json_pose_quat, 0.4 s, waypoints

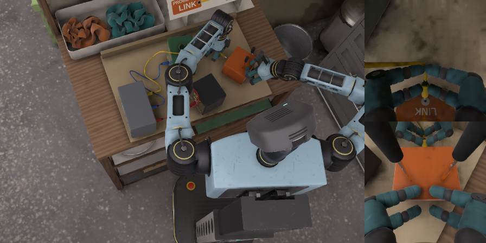R 494 -71 952, 40 52 -76, 80 -60 1, 11, tips 19 -14 109, 19 14 109, -19 14 109, -19 -14 109. L 586 52 917, -4 -6 -100, 81 -59 0, 0, tips 19 7 109, 19 -8 110, -19 -11 109, -19 11 108. Base. Camera -185 321 2285, 32 -8 -94, -4 -100 7
{"right": {"position": [0.494, -0.071, 0.952], "rotation": [0.152, -0.839, -0.418, -0.313], "gripper": 0.011, "thumb": [0.019, -0.014, 0.109], "index": [0.019, 0.014, 0.109], "middle": [-0.019, 0.014, 0.109], "ring": [-0.019, -0.014, 0.109]}, "left": {"position": [0.586, 0.052, 0.917], "rotation": [0.017, 0.891, 0.453, -0.031], "gripper": 0.000, "thumb": [0.019, 0.007, 0.109], "index": [0.019, -0.008, 0.110], "middle": [-0.019, -0.011, 0.109], "ring": [-0.019, 0.011, 0.108]}, "base": [0.000, 0.000, 0.000]}

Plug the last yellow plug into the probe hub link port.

{"right": {"position": [0.495, -0.072, 0.939], "rotation": [0.151, -0.841, -0.418, -0.307], "gripper": 0.013, "thumb": [0.018, -0.016, 0.111], "index": [0.019, 0.014, 0.111]}, "left": {"position": [0.582, 0.044, 0.915], "rotation": [0.017, 0.891, 0.452, -0.032], "thumb": [0.019, 0.004, 0.107], "index": [0.019, -0.003, 0.106], "middle": [-0.019, -0.008, 0.106], "ring": [-0.019, 0.008, 0.106]}}
